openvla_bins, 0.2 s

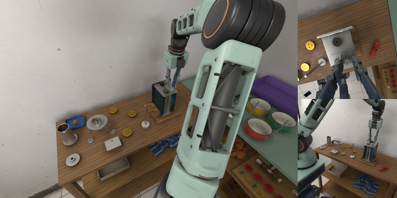R 117 -75 757, -2 71 70, 89 -30 33, 28. Base. Camera 668, 0 -75 -66

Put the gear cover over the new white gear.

125 117 115 128 128 128 57 128 128 128
